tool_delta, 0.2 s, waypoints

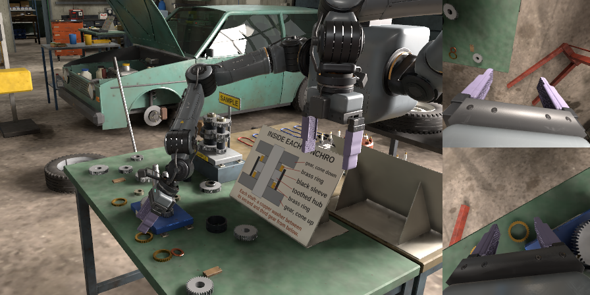R -235 671 1171, -57 81 -13, -23 0 97, 73. L 208 286 764, 0 100 0, 56 0 -83, 94. Base. Camera 732, 0 34 94, 100 -1 0

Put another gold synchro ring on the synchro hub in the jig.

R496500506500500500495 L500500501 B500500500
